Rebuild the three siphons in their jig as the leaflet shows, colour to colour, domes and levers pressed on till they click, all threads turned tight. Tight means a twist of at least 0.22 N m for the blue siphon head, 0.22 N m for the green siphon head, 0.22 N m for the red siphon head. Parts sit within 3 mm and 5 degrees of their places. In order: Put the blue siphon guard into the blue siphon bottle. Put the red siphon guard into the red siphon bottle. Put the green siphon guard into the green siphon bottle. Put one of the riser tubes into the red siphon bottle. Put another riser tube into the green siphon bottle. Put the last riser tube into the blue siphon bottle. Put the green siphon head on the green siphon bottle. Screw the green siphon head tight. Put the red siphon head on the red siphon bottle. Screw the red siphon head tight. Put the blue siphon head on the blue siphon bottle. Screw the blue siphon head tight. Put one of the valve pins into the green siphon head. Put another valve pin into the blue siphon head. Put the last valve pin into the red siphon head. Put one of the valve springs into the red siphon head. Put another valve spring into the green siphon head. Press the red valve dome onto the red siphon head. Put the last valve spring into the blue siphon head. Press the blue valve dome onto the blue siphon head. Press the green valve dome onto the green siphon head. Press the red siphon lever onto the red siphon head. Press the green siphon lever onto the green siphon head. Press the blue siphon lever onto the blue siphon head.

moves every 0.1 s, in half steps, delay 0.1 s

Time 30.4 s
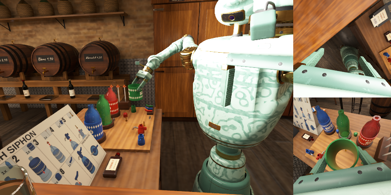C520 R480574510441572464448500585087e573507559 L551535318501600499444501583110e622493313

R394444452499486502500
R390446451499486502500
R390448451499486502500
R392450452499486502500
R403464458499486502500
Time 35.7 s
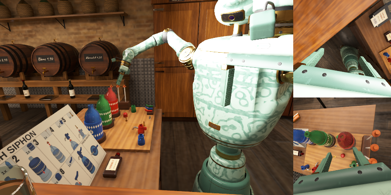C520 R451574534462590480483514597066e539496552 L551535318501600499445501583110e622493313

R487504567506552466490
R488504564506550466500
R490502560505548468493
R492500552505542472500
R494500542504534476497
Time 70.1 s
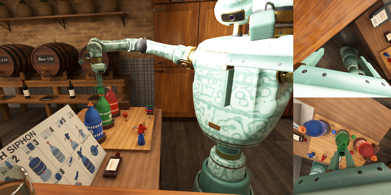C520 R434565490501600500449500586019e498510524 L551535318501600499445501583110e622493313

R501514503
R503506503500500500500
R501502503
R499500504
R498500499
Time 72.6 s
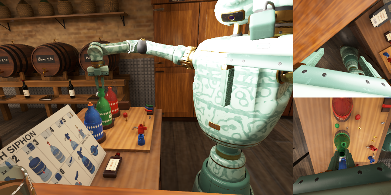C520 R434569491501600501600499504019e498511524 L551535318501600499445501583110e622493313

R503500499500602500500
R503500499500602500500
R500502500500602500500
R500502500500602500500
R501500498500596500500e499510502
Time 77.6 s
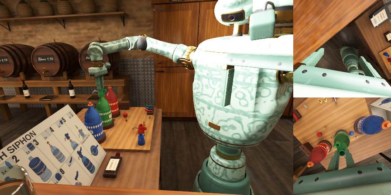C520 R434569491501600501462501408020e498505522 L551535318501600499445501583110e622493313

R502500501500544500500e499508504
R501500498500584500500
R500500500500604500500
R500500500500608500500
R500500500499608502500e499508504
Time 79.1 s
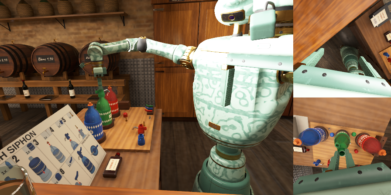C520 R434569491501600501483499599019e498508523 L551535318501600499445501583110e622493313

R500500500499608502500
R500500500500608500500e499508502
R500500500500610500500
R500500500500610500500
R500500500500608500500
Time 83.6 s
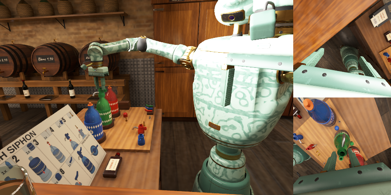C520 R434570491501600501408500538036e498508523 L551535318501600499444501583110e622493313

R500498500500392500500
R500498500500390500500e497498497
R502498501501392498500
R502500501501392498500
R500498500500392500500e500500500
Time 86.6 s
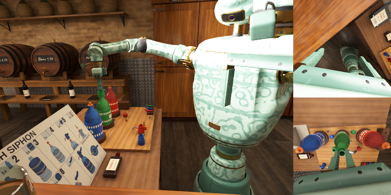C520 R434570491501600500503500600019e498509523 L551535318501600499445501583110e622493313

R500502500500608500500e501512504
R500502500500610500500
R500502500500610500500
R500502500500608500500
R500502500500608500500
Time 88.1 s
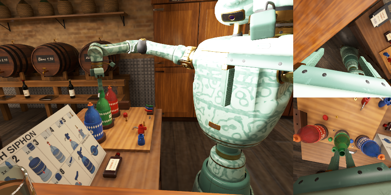C520 R434570491501600500534500406019e497511524 L551535318501600499445501583110e622493313

hold
R500500500500498500517
hold
hold
hold
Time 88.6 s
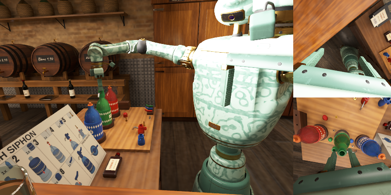C520 R434570491501600500534500406036e497511524 L551535318501600499444501583110e622493313

R502500501500492500500
R502498501500456500500
R500498500500414500500
R500498500500392500500
R500498500500388500500e502500501
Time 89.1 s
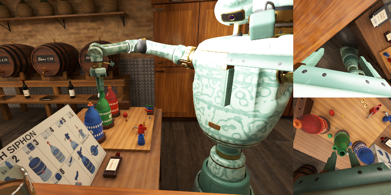C520 R434570491501600500569500428036e498510524 L551535318501600499444501583110e622493313

R502498501500388500500
R502500501500388500500
R500498500500388500500
R502500501500388500500
R502498501500388500500e502498501
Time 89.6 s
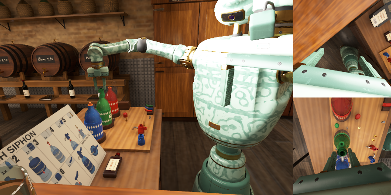C520 R434570491501600501598499522036e498509523 L551535318501600499445501583110e622493313

R500498500500386500500
R500500500500388500500
R500498500499388502500e498496499
R502498501500388500500
R502500501500388500500
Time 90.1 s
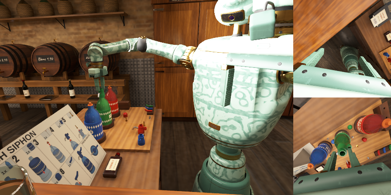C520 R434570491501600501532499595036e498508523 L551535318501600499444501583110e622493313

R500500500500388500500e498502499
R500500500500388500500
R501500503500388500500
R502498501500388500500
R502498501500388500500e500500500
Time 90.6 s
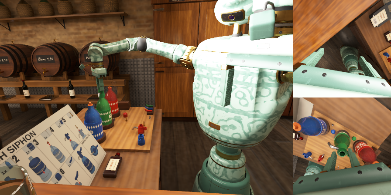C520 R434570491501600501435500576036e498507523 L551535318501600499445501583110e622493313

R500498500500388500500
R500500500500388500500
R500498500500388500500
R502498501501388498500e497500497
R502498501501388498500
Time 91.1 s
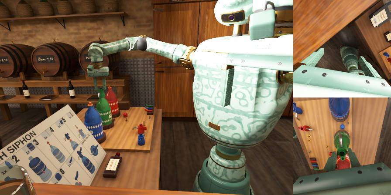C520 R434570491500600501401500484036e498506523 L551535318501600499445501583110e622493313

R500500500500388500500
R500500500500394500500
R502500501500432500500
R502498501
hold
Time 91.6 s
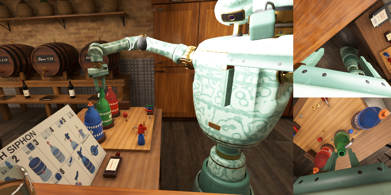C520 R434570491500600501444501417036e498505522 L551535318501600499445501583110e622493313

R500498500500500500464
hold
hold
R502500501
R502500501500508500500
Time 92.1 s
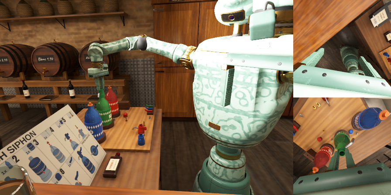C520 R434570491500600501444501417020e498505522 L551535318501600499445501583110e622493313

R500500500500546500500
R500502500500586500500e499508502
R502502501500606500500
R502502501500610500500
R500502500498610499500
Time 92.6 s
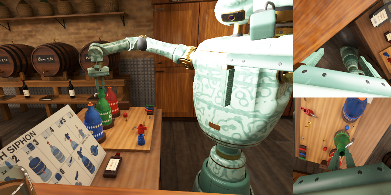C520 R434570491500600501406501465020e498506523 L551535318501600499445501583110e622493313

R500502500498610499500e499508502
R500502500500610500500
R500502500500610500500
R500502500500610500500
R502502501500612500500e499508504
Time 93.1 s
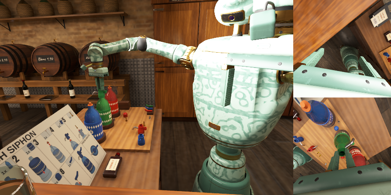C520 R434570491501600501420500560020e498507522 L551535318501600499445501583110e622493313

R500504500500612500500
R500506500500610500500
R500506500500610500500
R500508500500610500500e499512504
R500510500500610500500
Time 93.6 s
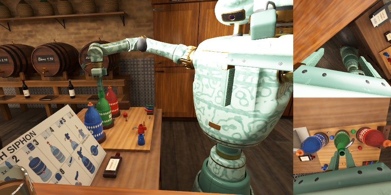C520 R434571491501600501509499600020e498507523 L551535318501600499445501583110e622493313

R502512501500610500500
R500512500500612500500
R500514500500612500500
R500516500500610500500e499514504
R500516500500608500500e502516507
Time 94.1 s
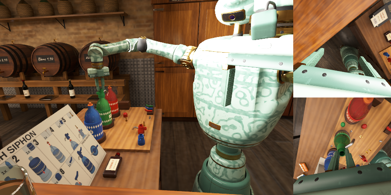C520 R434571491500600501589499545019e498508523 L551535318501600499445501583110e622493313

R501518503498598499500
R501518503498586499500
R502518501499572497500
R500518500501562498500
R500518500501550498500
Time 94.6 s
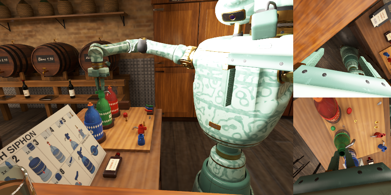C520 R434571491500600501595500468019e498510524 L551535318501600499445501583110e622493313

R501518503501542498500
R501518503499538497500
R501518503499534497500
R497502501500494500500
hold
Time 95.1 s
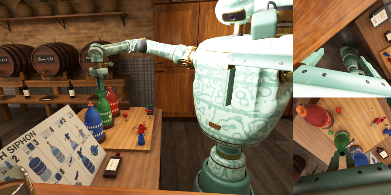C520 R434571491500600501580500440020e497510524 L552535318501600499444501583110e622493313

hold
R500500500
hold
R498500499500498500516
hold
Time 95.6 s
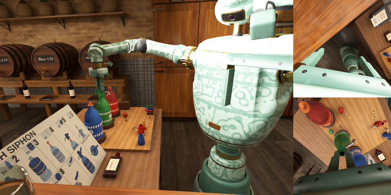C520 R433571491501600501584500447019e497509523 L551535318501600499444501583110e622493313

hold
R502500501
hold
hold
R500496500
R502478501
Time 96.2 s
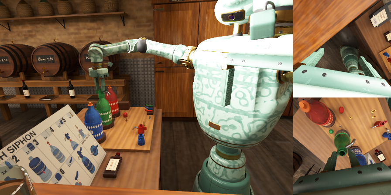C520 R433571491500600501585500447035e497509523 L551535318501600499444501583110e622493313

R504460499
R517454493500494500500
R532462486500486500500
R555492477500476500500
R574522469500466500500
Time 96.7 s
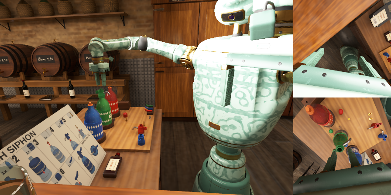C520 R437563489500600501587500451035e500506525 L551535318501600499444501583110e622493313

R590542461501460498500e522532541
R599552458501456498500e517540536
R602556455501454498500
R604556456499454497503
R604556456499454497500
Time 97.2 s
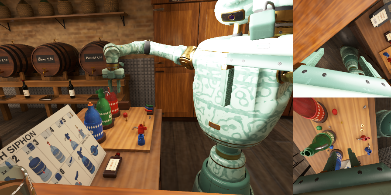C520 R460573479500600501599501485035e505514535 L551535318501600499444501583110e622493313

R602556455499456497500
R595560459499458497500
R583568463498462499500
R567578472498470499500
R550584479499478497500
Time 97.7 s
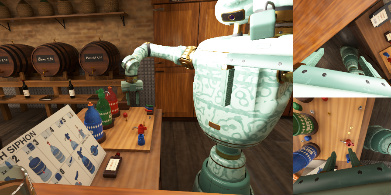C520 R484588468500600501597500523038e505517535 L551535318501600499444501583110e622493313

R530582487499488497500e474498465
R517572493498494499500e476496464
R507554498e482494473
R503538499e486498478
R502520501e493496489
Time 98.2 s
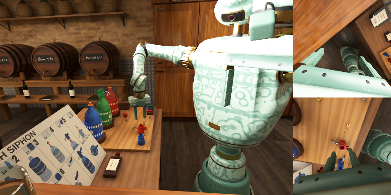C520 R492608465501600501594499534038e498516527 L551535318501600499445501583110e622493313

Re499500497
hold
hold
hold
R500518500500500500489
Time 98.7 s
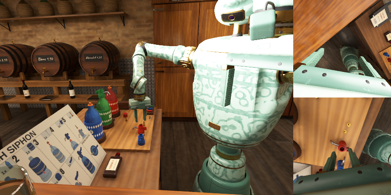C520 R492610465501600500594499534038e497516526 L551535318501600499445501583110e622493313

R500538500e484498473
R500542500
R500532500
R502518501
R500506500
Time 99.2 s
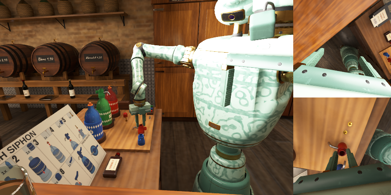C520 R492618465501600500594499534027e494516521 L551535318501600499444501583110e622493313

hold
R500500500500500500473
hold
hold
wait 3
R502476501
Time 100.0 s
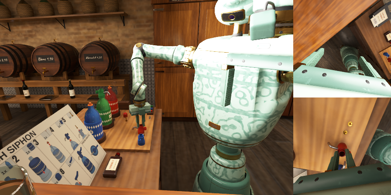C520 R492619465501600500594499534020e494517520 L551535318501600499444501583110e622493313

R499450502500498500500
R493428508500490500500
R488422517501476498500
R476432532501454498500
R463448546502434501500
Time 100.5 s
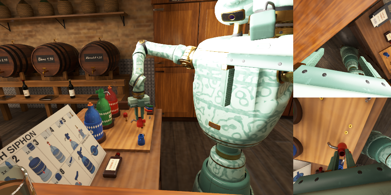C520 R491605467501600500591499542020e500512528 L551535318501600499445501583110e622493313

R456456554502424501500
R456456554502420501500
R456454554502420501500
R455454556502420501500
R455456556502420501500
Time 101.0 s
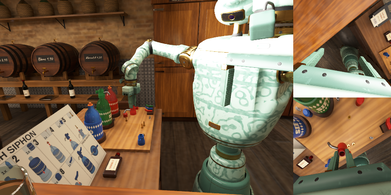C520 R480593479501600499546500589020e510513540 L551535318501600499445501583110e622493313

R455456556502420501500
R455454556502420501500
R455454556502420501500
R455454556502420501500
R456454554502420501500
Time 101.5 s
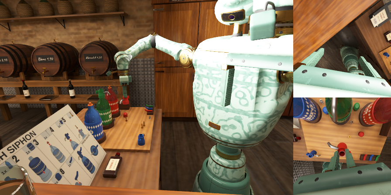C520 R468581494501600500475500597020e516502542 L551535318501600499444501583110e622493313

R456454554500420500500
R456456553500420500500
R456456554502420501500
R456456554502420501500
R456454553500420500500
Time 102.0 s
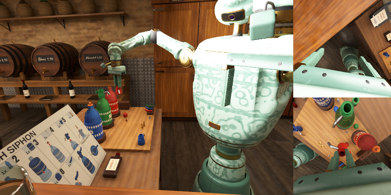C520 R456570508501600500417501555020e518496540 L551535318501600499445501583110e622493313

R456456553500420500500
R456456553502420501500
R456456554502420501500
R456456553500418500500
R456458553500420500500
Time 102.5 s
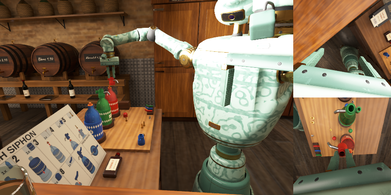C520 R444558522501600500401501486020e514493535 L551535318501600499445501583110e622493313

R460470548502428501500
R465488541501438503500
R475516529501456503500
R488536517500474500500
R495542507500488500500
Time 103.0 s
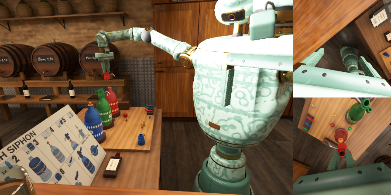C520 R434554533501600500425501433020e506495528 L551535318501600499445501583110e622493313

R499534504
R500518500
hold
hold
R502498501
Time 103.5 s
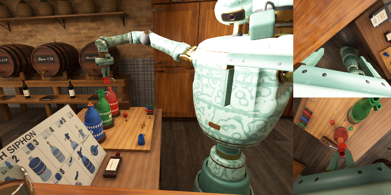C520 R433561534501600500429501429020e505499529 L551535318501600499444501583110e622493313

hold
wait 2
R513504492500502500500
R523508483
R523514483500502500500
R517518489
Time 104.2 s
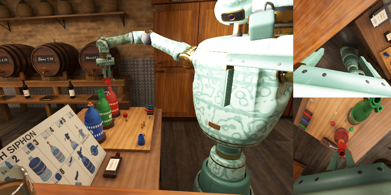C520 R436562533501600500428501430020e508498532 L551535318501600499445501583110e622493313

R508522494
R501520498
R500514500
R501506498
R503502497
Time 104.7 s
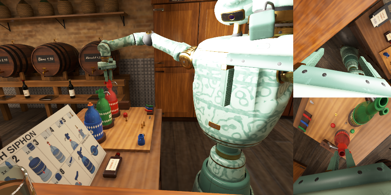C520 R438567531501600500428501431020e509500534 L551535318501600499445501583110e622493313

R504502499e504508508
R503500503
R502500505
R501500503
R498502499
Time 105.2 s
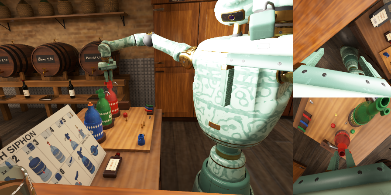C520 R438567531501600500428501431020e509501535 L551535318501600499445501583110e622493313

R499504497
R500506500
hold
R502500501500508500500
R502500501500546500500
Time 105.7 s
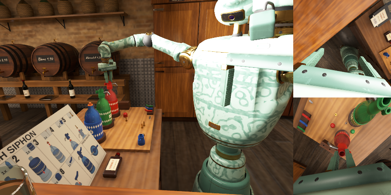C520 R438569531501600500428501431020e509501535 L551535318501600499445501583110e622493313

R500500500500586500500
R502498501500606500500
R502498501500608500500
R502498501500610500500
R502498501502610501500
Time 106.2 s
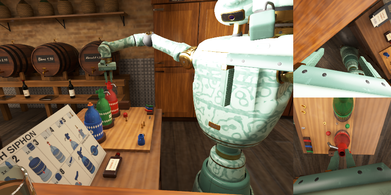C520 R438569531501600500400501495020e509501534 L551535318501600499445501583110e622493313

R502498501502610501500
R502498501500610500500e501502503
R500500500499610502500
R500498500499610502500
R500498500500610500500
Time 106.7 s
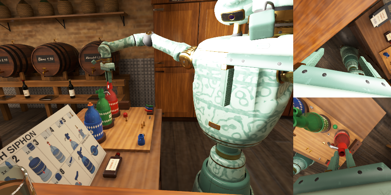C520 R438569531501600500442500582020e509500534 L551535318501600499445501583110e622493313

R500498500502610501500
R502500501502610501500
R502500501500610500500
R500498500502610501500
R500498500502610501500
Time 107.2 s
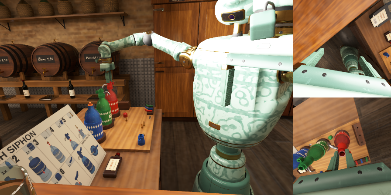C520 R438569531501600500538499593020e509499534 L551535318501600499444501583110e622493313

R502500501500610500500e500502500
R502500501500610500500
R502498501500610500500
R500498500500610500500
R500500500500612500500
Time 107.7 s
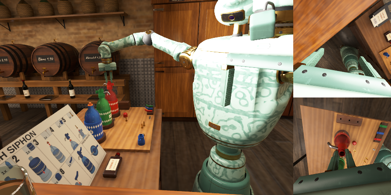C520 R438569531501600501598499518020e509499533 L551535318501600499445501583110e622493313

R500500500500610500500
R500498500500610500500
R500498500500610500500e502498501
R500500500500610500500
R502500501499610502500
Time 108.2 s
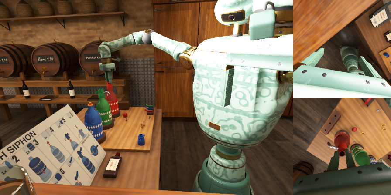C520 R438569531501600501567499426020e508498532 L551535318501600499445501583110e622493313

R502500501499610502500
R500498500500604500500
R500498500500566500500
R500498500500524500500
R500498500500504500500
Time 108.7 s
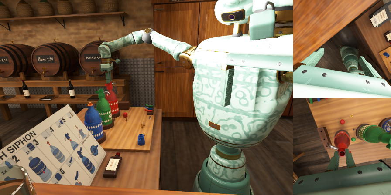C520 R438569531501600500486500401020e508496531 L551535318501600499444501583110e622493313

hold
R500498500500500500515
hold
hold
R502500501
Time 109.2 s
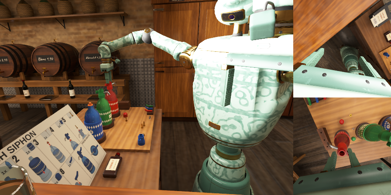C520 R438569531501600500484500401035e508496530 L551535318501600499444501583110e622493313

R502500501500494500500
R502500501500456500500
R502498501500414500500
R502498501500392500500
R502498501500390500500
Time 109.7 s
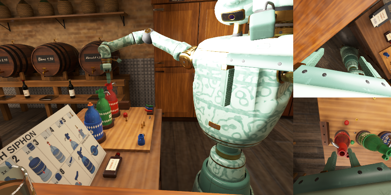C520 R438569531501600500525500403035e508496531 L551535318501600499445501583110e622493313

R500498500500390500500
R500498500500388500500
R500500500500388500500
R502500501500390500500e503512510
R502500501500390500500
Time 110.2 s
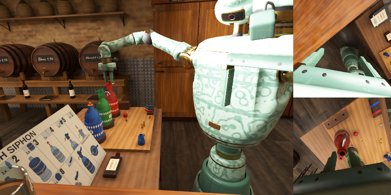C520 R438569531501600500596499470035e508498532 L551535318501600499445501583110e622493313

R500498500500388500500
R500500500500388500500
R500500500500390500500
R502500501500390500500
R502498501500388500500
